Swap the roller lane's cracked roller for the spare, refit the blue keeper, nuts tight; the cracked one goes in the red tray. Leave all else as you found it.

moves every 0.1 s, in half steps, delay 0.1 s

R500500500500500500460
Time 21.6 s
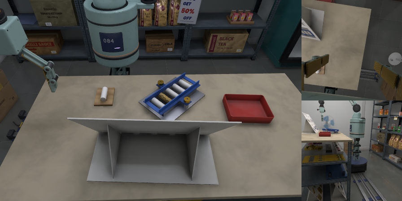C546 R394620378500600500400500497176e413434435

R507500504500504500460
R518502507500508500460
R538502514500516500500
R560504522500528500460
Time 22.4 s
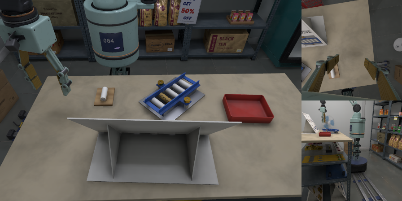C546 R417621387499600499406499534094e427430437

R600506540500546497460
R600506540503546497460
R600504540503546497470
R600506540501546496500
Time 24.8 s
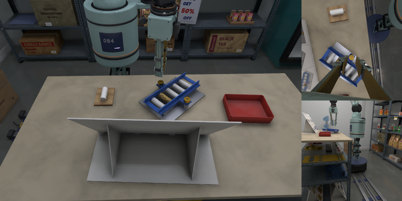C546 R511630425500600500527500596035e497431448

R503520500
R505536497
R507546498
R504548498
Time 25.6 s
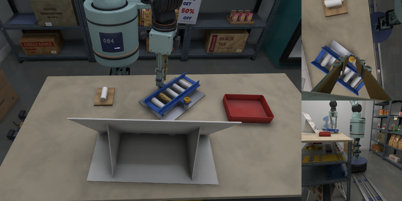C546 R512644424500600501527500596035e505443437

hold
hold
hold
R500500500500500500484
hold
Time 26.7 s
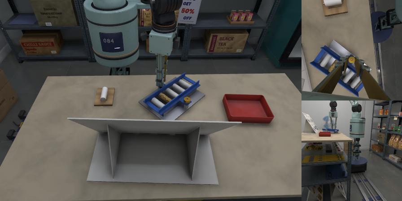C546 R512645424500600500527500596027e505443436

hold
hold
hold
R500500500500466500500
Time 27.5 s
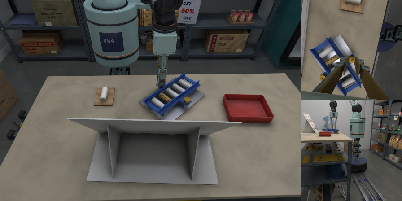C546 R512645424499600500480500598027e505443437

R500500497500420500500
R500500497501420498500
R500502497501420498500
R500502497501422498500
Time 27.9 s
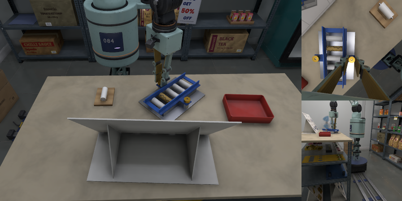C546 R512645425500600499428500569027e505443437

R500502497501422498500
R501502496503420500500
R501502496502420501500
R501502496502420501500
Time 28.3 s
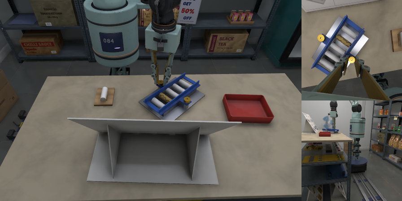C546 R512645425500600499401500516027e505443437

R501502496503420500500
R501502496502420501500
R503502497502422501500
R503502497502422501500
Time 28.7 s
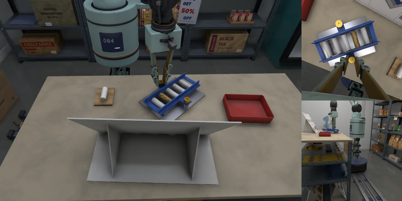C546 R512645425500600499410500457027e505443437

R503502497502420501500
R503502497502420501500
R503502497502420501500
R503502497502420501500
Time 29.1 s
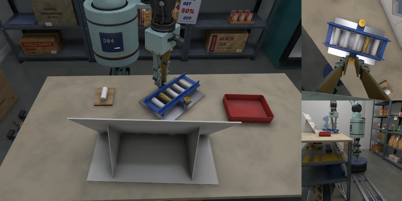C546 R512645424500600499450499413027e505443436

R504502498502420501500
R504502498503420503500
R504502498503422503500e502502501
R504502498502422501500
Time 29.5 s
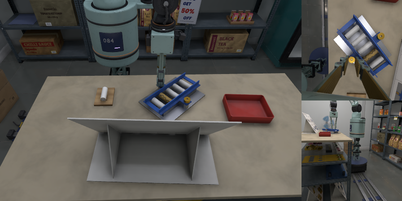C546 R512645424499600499507499400027e506443435

R503498500501408498500
R503494500503392500500
R503494500503392500500
R503494500503408500500
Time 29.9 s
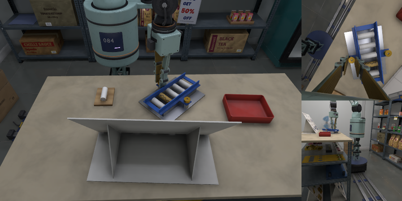C546 R512646424499600499562500422027e506444436

R503494500503420500500
R503494500503422500500
R503494500503420500500e494496508
R503496500500420500500
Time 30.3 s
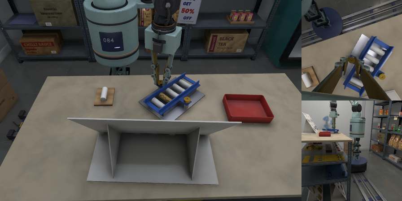C546 R512645424500600500596500473027e506443434

R502494501500418500500
R503494500502422501500
R502494501502452501500
R502494501502482501500
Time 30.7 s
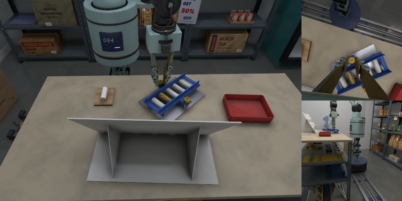C546 R512646424500600499596500529026e506444435

hold
hold
R500500500500500500500
hold
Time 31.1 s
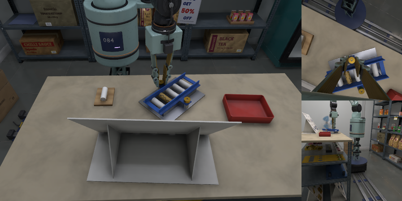C546 R512646424500600499594500533026e506444435

hold
hold
R502498501500508500510
R502494501500520500506
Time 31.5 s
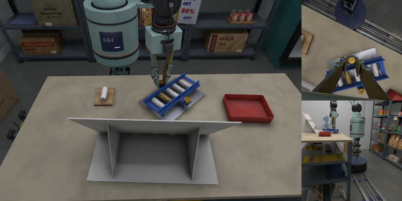C546 R512646424500600499595500531027e506444435

R502494501500552500500
R499496502500582500500
R500500500501598498500
R499502502501602498500
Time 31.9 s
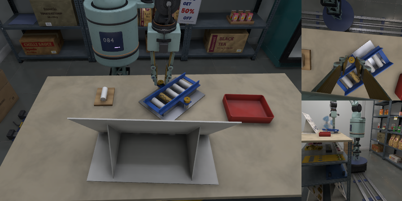C546 R512645424500600499598500479033e506443436

R499500502500604500500
R500500500500606500500
R500500500501608498500
R500502500501606498500
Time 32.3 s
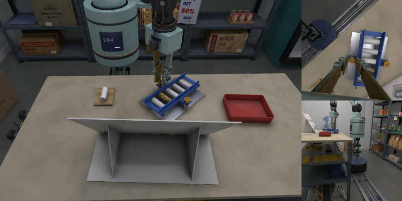C546 R512645424500600499552499415033e506443436

R500502500501602498500
R500502500500596500500
R500500500500592500500
R499500502500588500500
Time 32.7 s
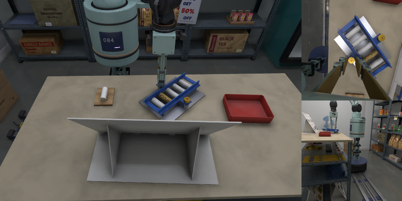C546 R512645424500600500480500402033e506443436

R499500502500586500500
R500502500498584499500
R500502500498582499500
R499500502500580500500
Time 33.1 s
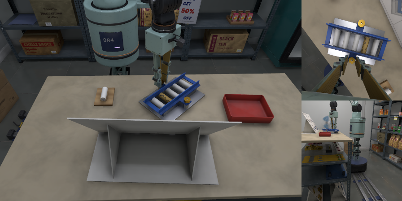C546 R512645424501600499425500434033e505443436

R499500502500582500500
R500500500500582500500
R500500500500582500500
R501498498500582500500
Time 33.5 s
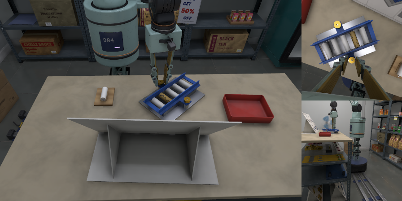C546 R512645424500600499400500490033e505443436

R501498498502582501500
R500498500502580501500
R500500500500580500500
R501498498500582500500
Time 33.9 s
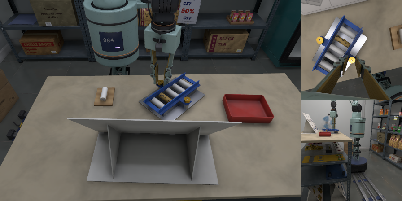C546 R512645424500600499414501550033e505443436

R501500498500582500500
R500500497500578500500
R500502500502550501500
hold
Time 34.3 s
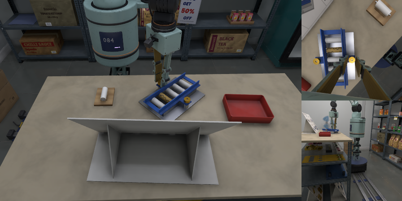C546 R512645424500600499451501587033e505443436

hold
R500500500502498501500
R500500500500498500488
R500500500500492500500
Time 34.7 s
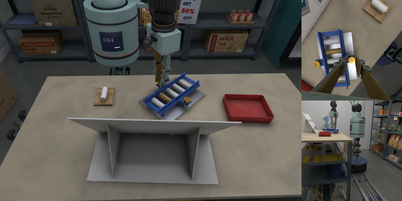C546 R512645424500600499451501587033e505443436

R500500500500484500500
R500502500500466500500
R501502498499446502500
R500502500499434502500
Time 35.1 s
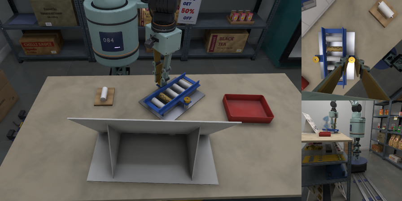C546 R512645424500600499432501573026e506443436

R500502500500424500500
R501502498500412500500
R501502498499406502500
R501502498497408500500
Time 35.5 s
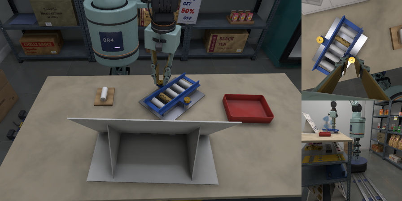C546 R512645424500600499402501519026e505443436

R501502498499412502500
R501502498500416500500
R501502498499418502500
R501502498497418500500
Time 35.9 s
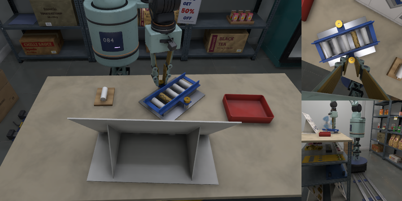C546 R512645424500600499410500456026e505443436

R501502498497418500500
R501502498499416502500
R503502500499416502500
R503502500499418502500
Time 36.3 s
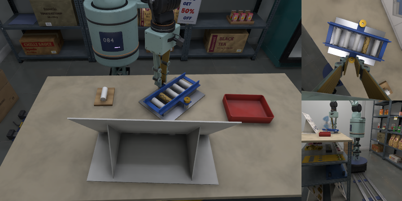C546 R512645424501600499452500412026e505443436

R503502500497418500500
R503502500499418502500
R503502500499418502500
R503502500499416502500
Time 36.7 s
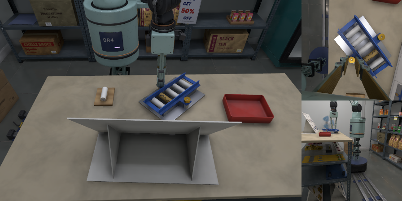C546 R512645424500600499512499401026e505443436

R503502500498416499500
R503502500498418499500
R503502500497418500500
R502502501499418502500
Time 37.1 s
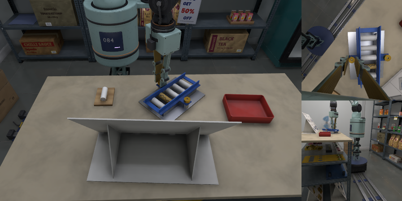C546 R512645424501600499567499426026e505443436

R502502501497432500500
R502502501498464499500
hold
hold
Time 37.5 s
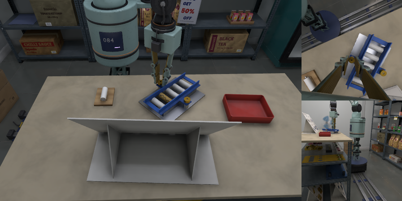C546 R512645424500600499587499450026e505443436

R500500500500500500500
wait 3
R502500501500506500510
R503500500500520500506
R503500500501554498500
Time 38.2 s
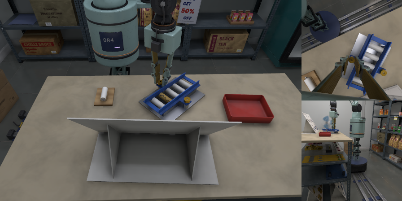C546 R512645424500600499583499445034e505443436

R500500500501590498500
R498502499501606498500
R499502502501608498500
R499500502501608498500
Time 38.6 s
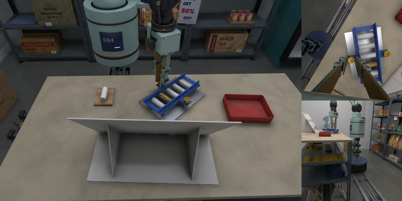C546 R512645424501600499525499403033e505443436

R500500500501608498500
R500502500501608498500
R499502502501608498500
R499500502501608498500
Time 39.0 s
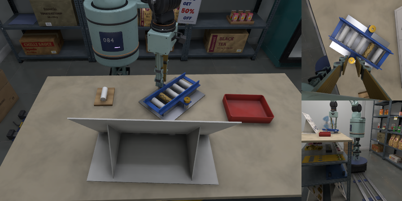C546 R512645424501600499446499416033e505443436

R500500500501608498500
R500500500501606498500
R500500500501606498500
R500498500501606498500
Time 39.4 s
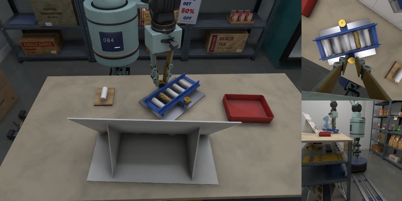C546 R512645424501600499402500482033e505443436

R501498498501608498500
R501500498501608498500
R501500498501606498500
R501500498501606498500
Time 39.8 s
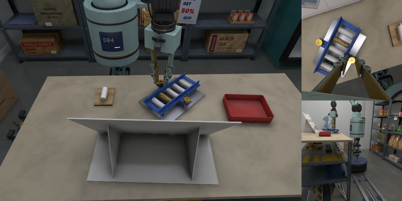C546 R512645424501600499420501560032e505443436

R501498498501608498500
R500500500501608498500
R500500500500600500500
R500500500500562500500
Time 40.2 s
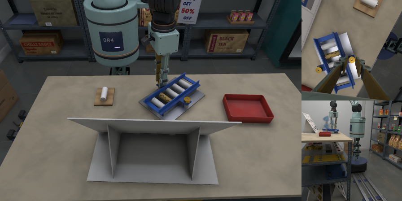C546 R512645424501600499487501599033e505443436

hold
hold
R500500500500492500488
R500500500500482500500
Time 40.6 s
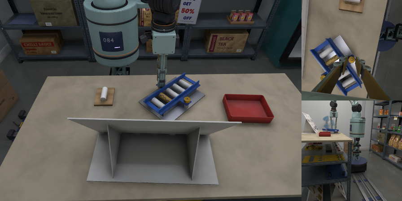C546 R512645424501600499495501600033e505443436

R500500500500448500500
R500500500500416500500
R500500500499400502500
R501500498499396502500
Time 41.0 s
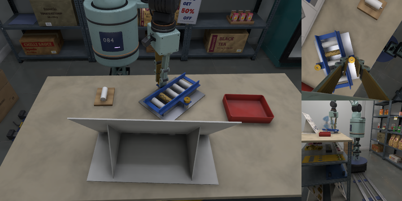C546 R512645424501600499444501583027e505443436

R501500498499396502500
R500500497500398500500
R500500497499398502500
R501500498497398500500
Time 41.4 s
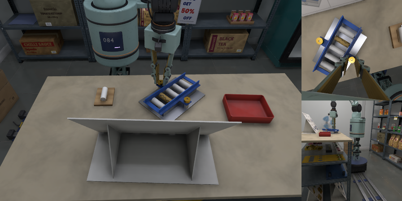C546 R512645425501600500402501521027e505443436

R501500498497398500500
R503500497499398502500
R503500497500398500500
R501500498497398500500
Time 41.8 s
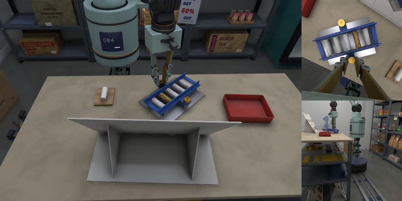C546 R512645424500600500415500447027e505443436

R501500498497398500500
R501500498497398500500
R504500498499398502500
R503500500499398502500
